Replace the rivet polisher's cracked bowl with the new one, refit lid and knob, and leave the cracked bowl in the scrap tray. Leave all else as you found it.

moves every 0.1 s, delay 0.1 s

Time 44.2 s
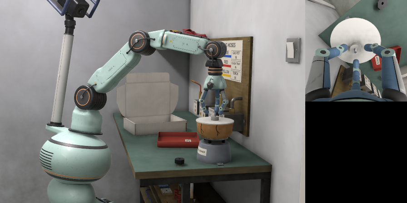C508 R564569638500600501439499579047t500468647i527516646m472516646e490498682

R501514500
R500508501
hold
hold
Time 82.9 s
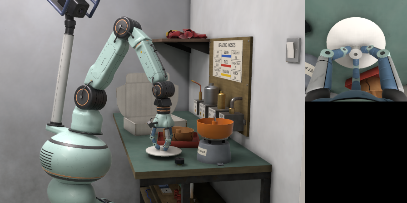C508 R512605653500600500465500594026t500478646i518510646m482510646e467479696

R510447497500497500500t500513494i485491492m517490491
R514447496500496500500t500515493i483490490m519489489
R518448495500496500500
R522450494500496500500
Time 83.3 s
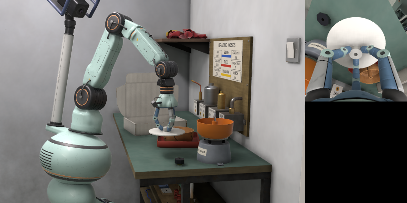C508 R517582651500600500461500592026t500479646i518510646m482510646e460475701

R527453493500495501500m518489490
R533458492500495500500
R539465490501494500500
R545473489501493500500
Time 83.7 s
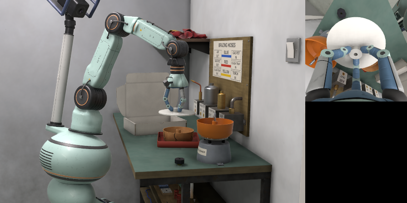C508 R530562648500600500455500589026t500479646i518510646m482510646e465477698

R549481488500493500500
R552489487500492499500
R552497487500491499500
R545506488500493499500
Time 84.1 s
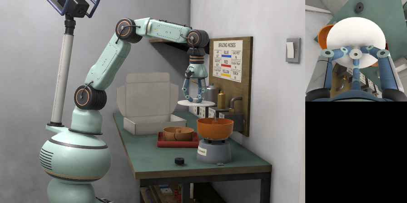C508 R551555643499600500444499583026t500479646i518510645m482510646e481488688

R534511491500495499500
R520513495500496499500
R510512497
R504507499
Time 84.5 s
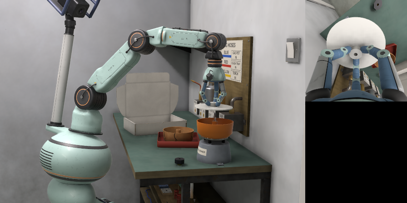C508 R564560639499600501438499579026t500479646i518510645m482510646e489497682

Ri483490491m517488490
R500499500500500499500
hold
R499500500
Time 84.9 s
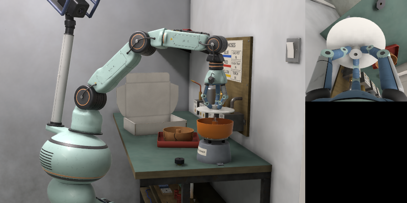C508 R565562639500600501438500579026t500478646i518510646m482510646e489497682

R499505499
R499509499
R499510499
R499509500
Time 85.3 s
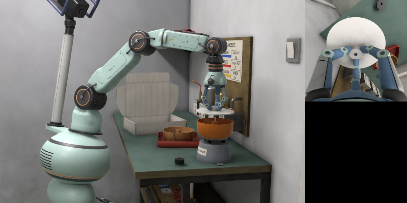C508 R564565639500600501438500579026t500478646i518510646m482510646e489497682

R499505500
hold
hold
R500503500
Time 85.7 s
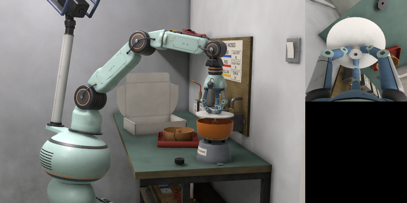C508 R564567639500600501438500579026t500478646i518510646m482510646e489497682

R500508500
R500511500
R500511500
R500510500
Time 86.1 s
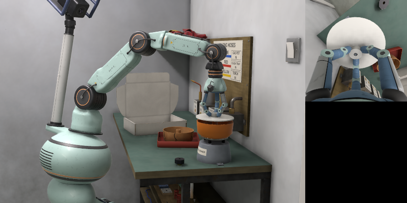C508 R564571638500600501438500579026t500478646i518510646m482510646e490498682

R500508500
R500505500
hold
hold
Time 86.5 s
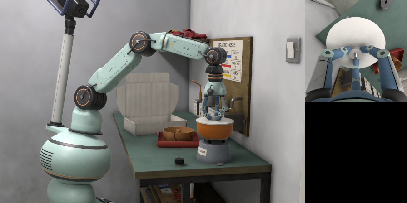C508 R564573638500600500438500579027t500478646i519511646m481510646e490498682

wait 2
Rt500508497i492494496m509494496
Rt500501500i499500500m501500500
Rt500498500i502501500m498501500
Rt500496500i503502500m497502500
Rt500496500i503502500m496502500
Rt500497500
Rt500498500i503502500m497502500
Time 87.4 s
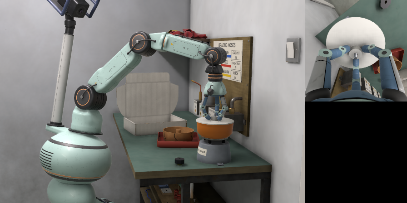C508 R564573639500600501438500579036t500473646i522513646m478512647e490498682

Rm498502500
Rt500499500i502501500m498501500
Rt500499500
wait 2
R500494500t500491501i508505501m493505500
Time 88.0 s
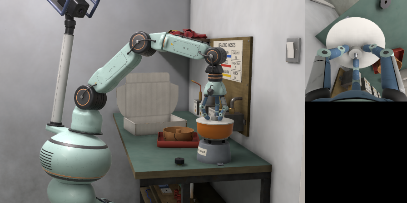C508 R564573639500600501438500579041t500471646i524514646m475514647e490498682

R500487500
R499481500500501499500
R496479499500502500500t500498500
R492480496500506500500
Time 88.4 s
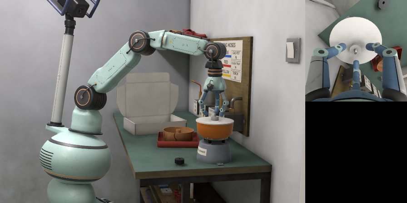C508 R564566638501600500439500580057t500463647i532519647m469519647e489496683

R488483494500510500500
R482486492500514500500
R478488490500517501500
R476492489500518501500
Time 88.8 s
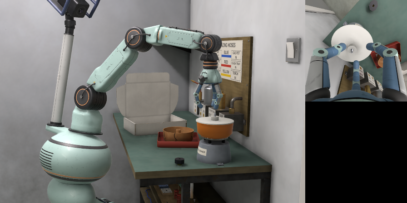C508 R556559635501600500457500590058t500463647i532519647m468519647e484492683

R476497488500519500500
R475501487500519500500
R475506487500518501500
R475512486500518500500
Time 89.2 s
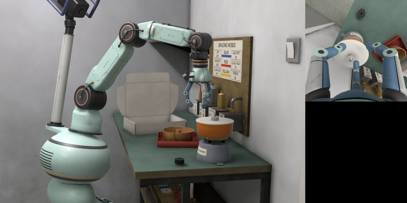C508 R545560629501600500484500599058t500463647i532519647m468519647e477487684

R475517485500519500500
R474519485500519500500
R476521485500518501500
R479522487500519501500
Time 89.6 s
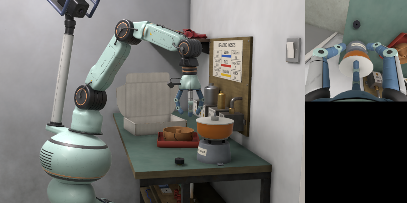C508 R534568623501600500513500599058t500463647i532519647m468519647e473485682

R482524489500519500500
R486528492500518500500
R489533495500519500500
R493536498500519500500
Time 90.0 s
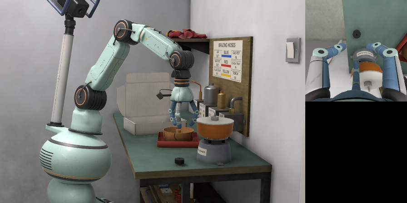C508 R528580619501600500541500591058t500463647i532519647m468519647e473485680

R496539500500518500500
R498541501500517500500
R499540502500515500500
R500531501500510500500
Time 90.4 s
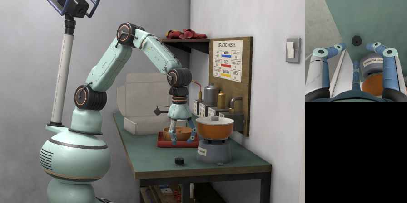C508 R526598620500600500563500578058t500463647i532519647m468519647e478490676

R501519500500505500500
R500509500
hold
hold
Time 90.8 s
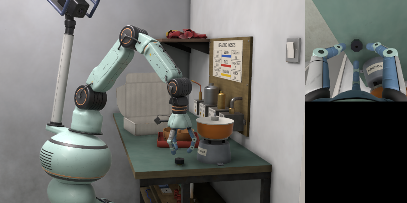C508 R526603620500600500566500575058t500463647i532519647m468519647e479492675

hold
R501505500
R501511501
R500518501
R500521501
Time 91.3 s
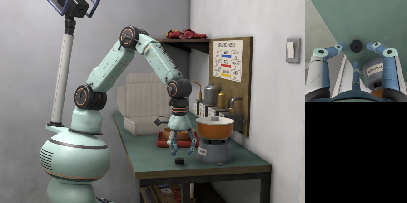C508 R526608620500600500566500575058t500463647i532519647m468519647e481493674

R500518500
R500513500
R500506500499501500500
R500502500
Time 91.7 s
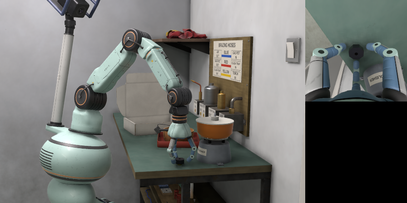C508 R526614620500600500566500575058t500463647i532519647m468519647e483496672

R500500500500500500500
hold
Rt500507500i494496500m505497500
Rt500513500i489493500m510494500
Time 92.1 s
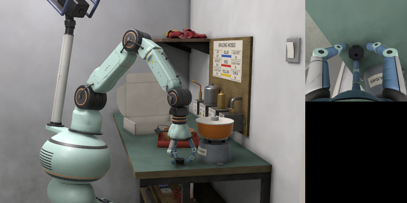C508 R526614620500600500566500575058t500463647i532519647m468519647e483496672

Rt500513500i489493500m510494500
Rt500506500i490494500m510494500
Ri498499500m505497500
Rt500514494i483490491m515491492
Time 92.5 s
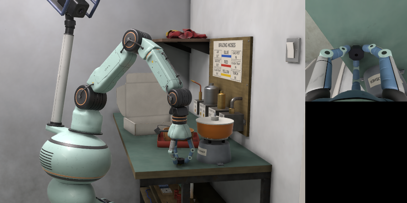C508 R526614620500600500566500575036t500475647i523513648m477513648e483496672

Rt500526487i470483480m528484482
Rt500524488i471484482
Rm528484483
Rt500524487i471484481m529483481
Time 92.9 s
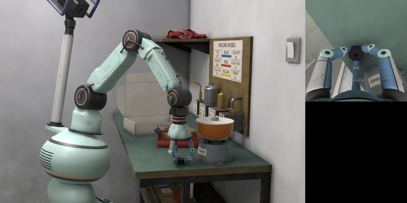C508 R526614620500600500566500575032t500477646i521511646m478513646e483496672

Ri470484481
hold
Rt500524488
R500499500
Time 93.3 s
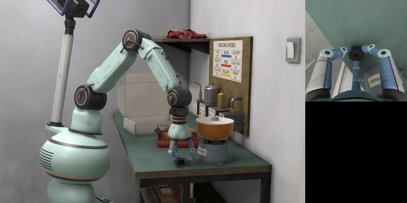C508 R526614620500600500566500575032t500477646i521512646m478513646e483496672

R500493500m530482481
R500485499500498500500
R499473499500493500500
R499463498500489500500
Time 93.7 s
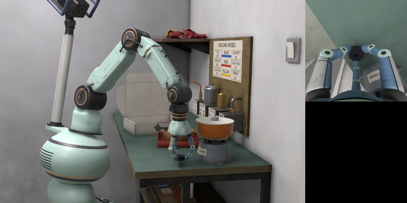C508 R526607620500600500563500578032t500477646i521512646m478513646e481493674

R499457497500485500500
R499458497500482501500t500523488
R501459498500481501500t500526486i467481477m533480477
R504462500500481500500t500529483i464479472m536478472
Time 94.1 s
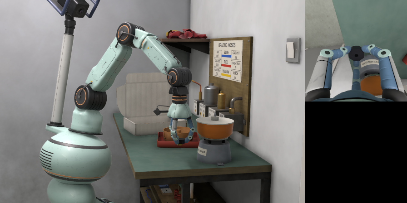C508 R526588619500600500541500591032t500477646i521512646m478513646e475487678

R506466502500481500500t500532481i461478468m539477468
R509469504500481500500
R513471507500481500500i461479469
R517473509500482500500
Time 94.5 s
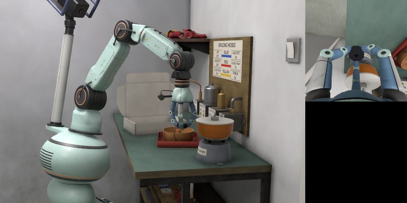C508 R530574620500600500513500599032t500478646i521511646m478513646e473485681

R519477510500482500500
R521481510500481500500
R522486511500481500500
R523489512500482500500
